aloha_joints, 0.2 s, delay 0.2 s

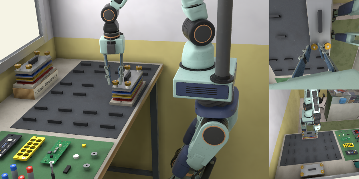R joints -27 12 -13 132 5 36 -91, 361 89 109, 0 0 -100, -98 -21 0, 33. Torso joints 393. Base. Camera -194 1584 776, 27 -87 -41, -96 -28 -5
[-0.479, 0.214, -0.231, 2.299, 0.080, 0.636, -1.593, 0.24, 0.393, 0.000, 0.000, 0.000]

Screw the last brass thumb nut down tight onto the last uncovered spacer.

[-0.519, 0.216, -0.273, 2.303, 0.093, 0.630, -1.322, 0.12, 0.392, 0.000, 0.000, 0.000]
